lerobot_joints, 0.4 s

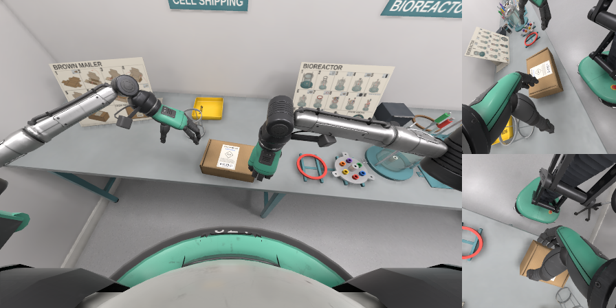R joints 65 46 -79 127 67 -94 -81, 347 -122 202, 60 -21 -77, -73 26 -64, 70, tips 15 4 124, 21 89 126, 4 89 125, -13 90 121, -28 92 108. L joints 52 56 -57 101 94 -72 -52, 433 182 194, -1 9 -100, -6 99 9, 96, tips 15 12 123, 21 -106 124, 4 -107 125, -13 -107 122, -28 -105 102. Torso joints 359. Base. Head 0 54. Camera 85 0 625, 56 0 -83, 0 -100 0
{"right_j1.pos": 64.6, "right_j2.pos": 46.0, "right_j3.pos": -79.0, "right_j4.pos": 127.4, "right_j5.pos": 67.4, "right_j6.pos": -94.3, "right_j7.pos": -81.4, "right_grip.pos": 73, "right_thumb_x.pos": 15.0, "right_thumb_y.pos": 4.5, "right_thumb_z.pos": 124.5, "right_index_x.pos": 21.1, "right_index_y.pos": 89.3, "right_index_z.pos": 125.5, "right_middle_x.pos": 3.5, "right_middle_y.pos": 89.3, "right_middle_z.pos": 125.3, "right_ring_x.pos": -12.6, "right_ring_y.pos": 89.6, "right_ring_z.pos": 121.4, "right_little_x.pos": -27.9, "right_little_y.pos": 91.9, "right_little_z.pos": 108.3, "left_j1.pos": 51.6, "left_j2.pos": 56.1, "left_j3.pos": -57.2, "left_j4.pos": 100.8, "left_j5.pos": 93.9, "left_j6.pos": -71.7, "left_j7.pos": -52.2, "left_grip.pos": 100, "left_thumb_x.pos": 14.8, "left_thumb_y.pos": 12.0, "left_thumb_z.pos": 123.0, "left_index_x.pos": 20.7, "left_index_y.pos": -105.6, "left_index_z.pos": 123.9, "left_middle_x.pos": 4.0, "left_middle_y.pos": -106.6, "left_middle_z.pos": 125.3, "left_ring_x.pos": -12.6, "left_ring_y.pos": -107.1, "left_ring_z.pos": 121.7, "left_little_x.pos": -28.2, "left_little_y.pos": -104.7, "left_little_z.pos": 102.0, "t1.pos": 359.1, "forward.pos": 0.0, "left.pos": 0.0, "turn_left.pos": 0.0, "pan.pos": 0.0, "tilt.pos": 54.3}

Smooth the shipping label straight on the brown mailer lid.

{"right_j1.pos": 64.6, "right_j2.pos": 46.0, "right_j3.pos": -79.0, "right_j4.pos": 127.4, "right_j5.pos": 67.4, "right_j6.pos": -94.2, "right_j7.pos": -81.5, "right_grip.pos": 73, "right_thumb_x.pos": 15.1, "right_thumb_y.pos": 4.6, "right_thumb_z.pos": 124.5, "right_index_x.pos": 21.1, "right_index_y.pos": 89.5, "right_index_z.pos": 125.5, "right_middle_x.pos": 3.6, "right_middle_y.pos": 89.5, "right_middle_z.pos": 125.3, "right_ring_x.pos": -12.5, "right_ring_y.pos": 89.8, "right_ring_z.pos": 121.4, "right_little_x.pos": -27.8, "right_little_y.pos": 92.0, "right_little_z.pos": 108.6, "left_j1.pos": 51.0, "left_j2.pos": 59.8, "left_j3.pos": -54.8, "left_j4.pos": 101.5, "left_j5.pos": 95.6, "left_j6.pos": -70.2, "left_j7.pos": -50.0, "left_grip.pos": 100, "left_thumb_x.pos": 14.8, "left_thumb_y.pos": 12.1, "left_thumb_z.pos": 123.4, "left_index_x.pos": 20.7, "left_index_y.pos": -105.8, "left_index_z.pos": 124.5, "left_middle_x.pos": 4.1, "left_middle_y.pos": -106.3, "left_middle_z.pos": 124.8, "left_ring_x.pos": -12.6, "left_ring_y.pos": -107.3, "left_ring_z.pos": 121.7, "left_little_x.pos": -28.1, "left_little_y.pos": -104.9, "left_little_z.pos": 102.1, "t1.pos": 359.1, "forward.pos": 0.0, "left.pos": -0.2, "turn_left.pos": 0.0, "pan.pos": 0.0, "tilt.pos": 54.3}
